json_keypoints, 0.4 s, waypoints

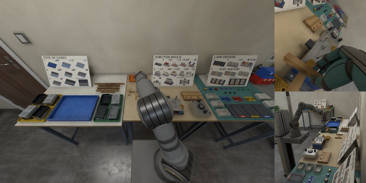R 454 32 139, -1 0 -100, -3 -100 0, 7, tips 13 28 104, 21 48 105, 5 49 105. Base. Head 0 48. Camera 18 159 675, 67 0 -74, 0 -100 0
{"arm": {"points": [454.4, 32.1, 258.6, 454.0, 45.5, 138.6, 453.2, 18.3, 138.6], "thumb": [12.8, 28.3, 104.4], "index": [20.5, 47.5, 105.5], "middle": [5.0, 48.7, 104.8]}, "base": [0.0, 0.0, 0.000], "head": [0.000, 0.837]}

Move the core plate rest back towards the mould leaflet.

{"arm": {"points": [551.8, -37.0, 248.9, 553.4, -27.4, 128.9, 551.1, -47.3, 129.0], "thumb": [14.2, 42.5, 99.3], "index": [19.0, 40.6, 102.8], "middle": [5.0, 43.2, 102.4]}, "base": [0.0, -0.1, 0.000], "head": [0.002, 0.839]}
